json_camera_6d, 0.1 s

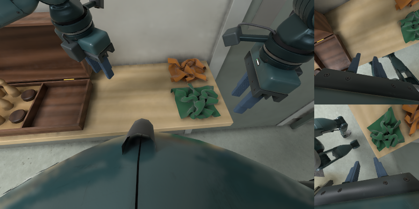R 195 -11 344, -8 56 82, 20 -80 57, 41. L -149 -93 397, 7 47 88, 86 43 -29, 36. Base. Head -5 55. Camera 1306, 0 -57 -82
{"right": {"position": [0.195, -0.011, 0.344], "rotation": [-0.976, -0.214, 0.050, 0.204, -0.797, 0.568], "gripper": 0.041}, "left": {"position": [-0.149, -0.093, 0.397], "rotation": [0.512, -0.772, 0.377, 0.856, 0.426, -0.293], "gripper": 0.036}, "base": [0.000, 0.000, 0.000], "head": [-0.089, 0.960]}

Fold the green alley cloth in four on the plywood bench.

{"right": {"position": [0.201, -0.014, 0.363], "rotation": [-0.985, -0.172, 0.021, 0.153, -0.805, 0.573], "gripper": 0.036}, "left": {"position": [-0.120, -0.083, 0.404], "rotation": [0.627, -0.700, 0.342, 0.776, 0.520, -0.357], "gripper": 0.036}, "base": [0.000, 0.000, 0.000], "head": [-0.089, 0.960]}
